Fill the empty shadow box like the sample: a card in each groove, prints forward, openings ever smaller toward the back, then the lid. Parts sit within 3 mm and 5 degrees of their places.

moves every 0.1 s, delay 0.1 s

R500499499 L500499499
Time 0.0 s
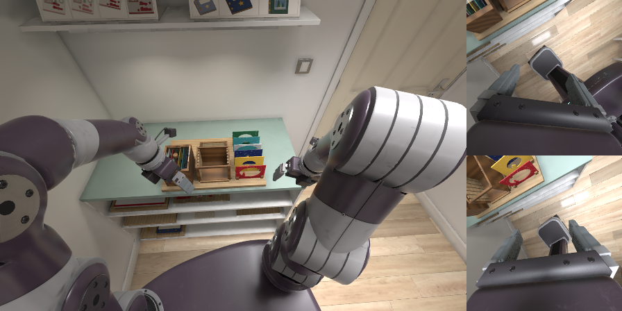C551 R549641339484596524597520485094e539534284 L459628327526596505581481444094e445534265

B499497503
B498491510
B497482521
B495472531
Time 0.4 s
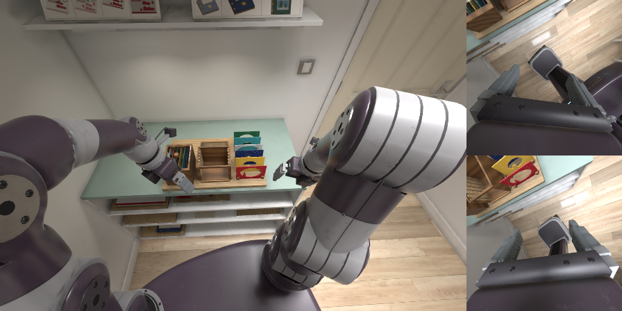C551 R550641339484596524597520485094e540534283 L459628327526596505581481444094e446534265

B494462541
B493455550
B492448557
L501500500 B492443563
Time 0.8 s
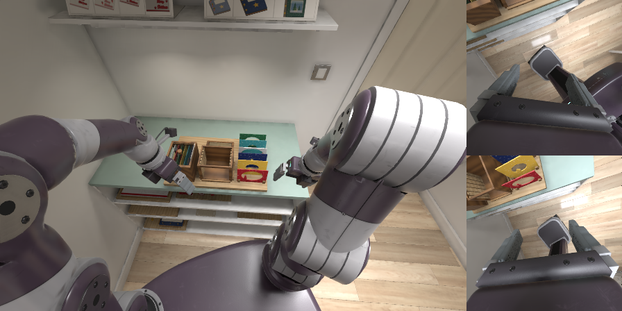C551 R549641339484596524597520485094e538534283 L459628327526596505581481444094e443534266

B492438569
R500500501 B491434573
B491433573
B491431576
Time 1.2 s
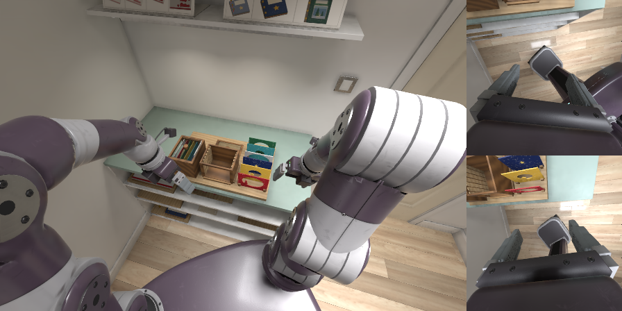C551 R549641339484596524597520485094e537534282 L459628327526596505581481444094e442534266

B492433574
B492436571
B492440567
B492444562
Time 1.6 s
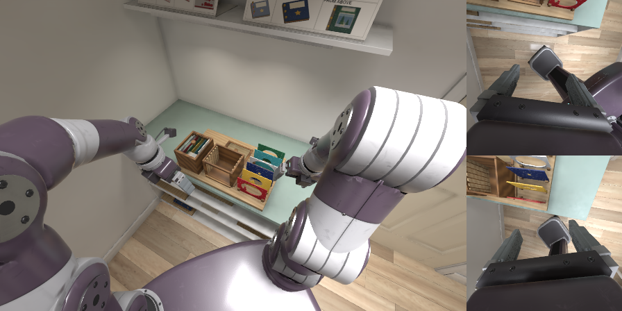C551 R549641339484596524597520485094e536534283 L458628327526596505581481444094e441534266

B492450555
B493458547
B495467537
B496475528
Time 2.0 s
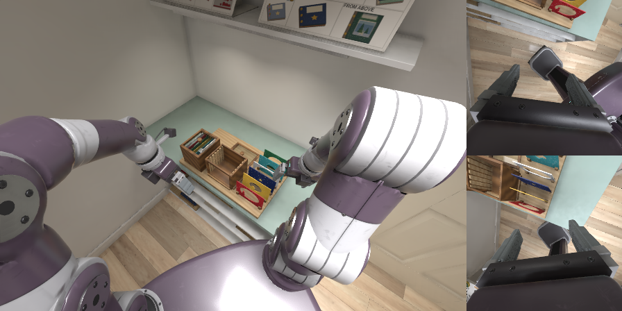C551 R548641339484596524597520485094e536534283 L458628327526596505581481444094e442534266

B497485517
B499493507
hold
hold
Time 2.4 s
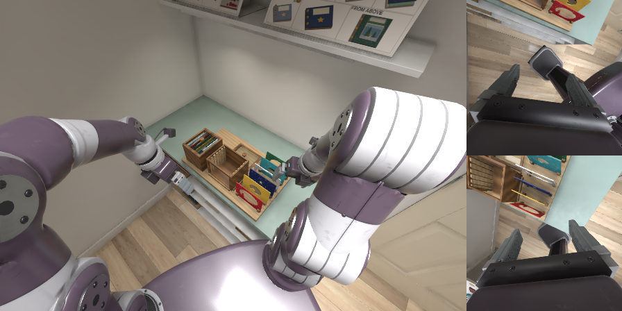C551 R548641338484596524597520485094e538534283 L458628327526596505581481444094e444534265

hold
hold
hold
hold
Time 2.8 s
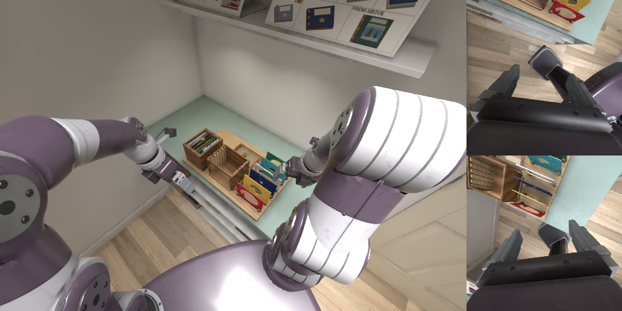C551 R549641339484596524597520485094e539534284 L459628327526596505581481444094e445534265

hold
hold
R497504504502496500495
R495509510504491499487
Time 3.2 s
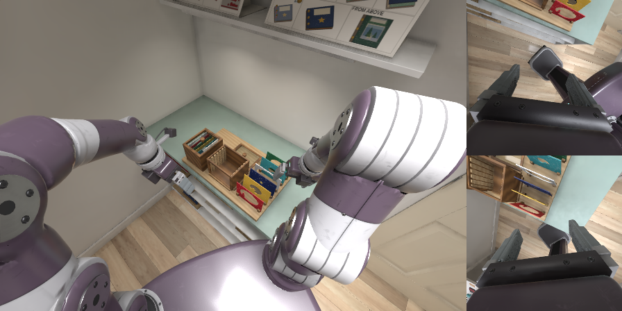C551 R549641339484596524597520486092e539534284 L459628327526596505581481444094e445534265

R494514514506487499500
R492516517508485500491
R492517518509484500500
R492517518509484499492
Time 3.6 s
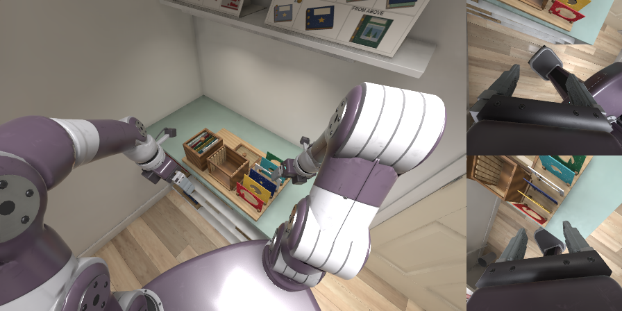C551 R546648346479593529598520507072e542537291 L459628327526596505581481444094e445534265

R491518518509484499500
R491517518509484499492
R492516518509484499500
R491517518509484499491
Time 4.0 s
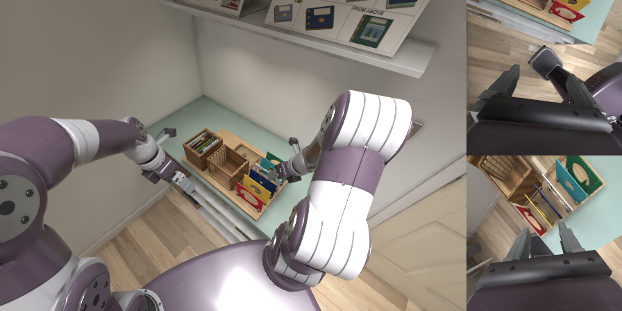C551 R543656354473590534593515533056e545544300 L459628327526596505581481444094e445534265

R491517518509484499500
R491517518509484499492
R491518518509484499500
R491520518509484499493
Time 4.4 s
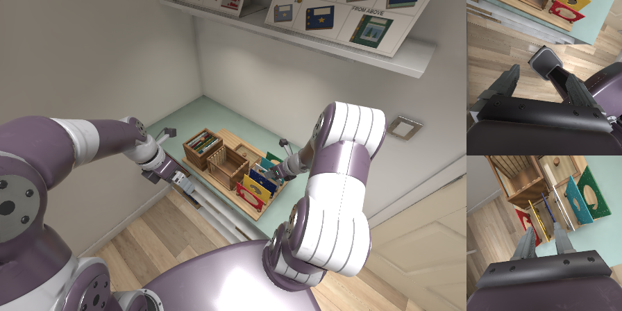C551 R539664362466586537583509556039e547554307 L459628327526596505581481444094e445534265

R492523516508484500500
R492526514508486500500
R494524510506490500500
R497518505503495499500
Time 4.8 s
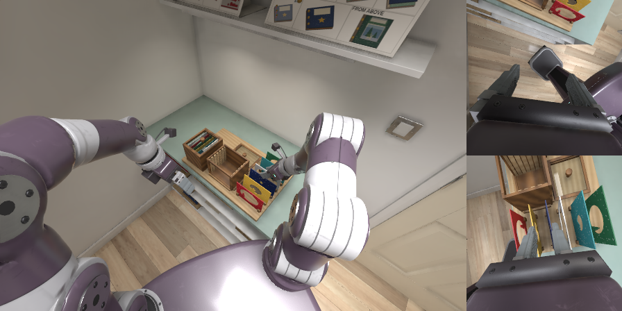C551 R535675370458582538568501573032e549565315 L459628327526596505581481444094e445534265

R499510501502498499500
R499505499501500500497
hold
R500500498
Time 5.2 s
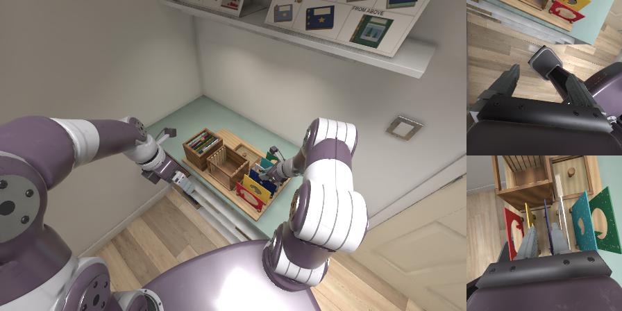C551 R535679371457582538566500575029e550571318 L459628327526596505581481444094e445534265

hold
hold
R499499499
hold
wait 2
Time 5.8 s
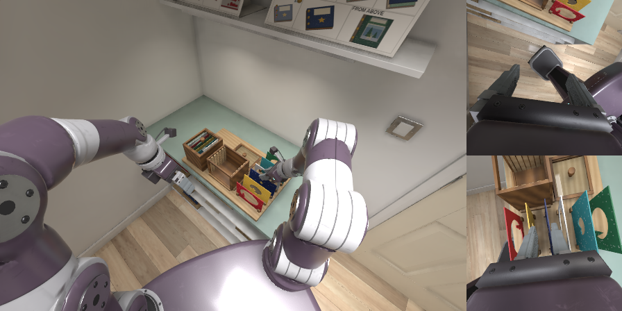C551 R535680371457582538566500575029e550571318 L459628327526596505581481444094e445534265

hold
hold
R499498498
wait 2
R500499498
hold
R500500499
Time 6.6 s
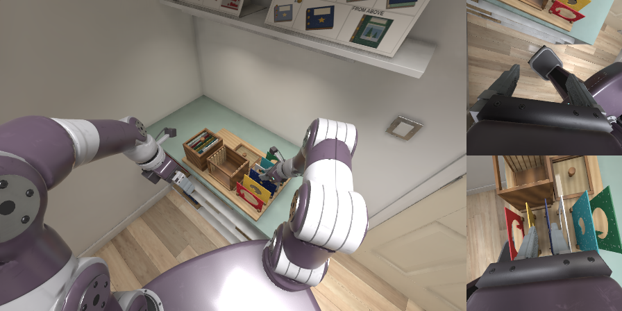C551 R535679370457582538566500575029e550571318 L459628327526596505581481444094e445534265

R500509500
R500518500
R500521500
R501518500501499499500
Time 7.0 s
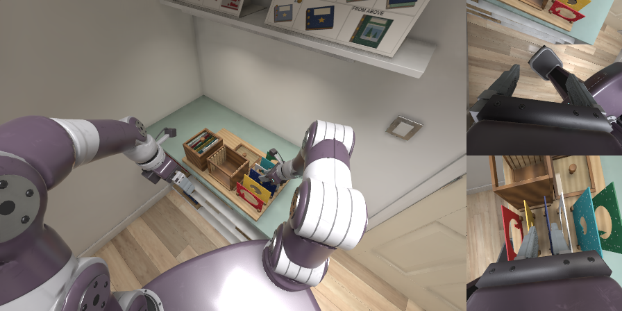C551 R535684371457582538566500575029e550574320 L459628327526596505581481444094e445534265

R501510500
hold
hold
R499499498500501500471
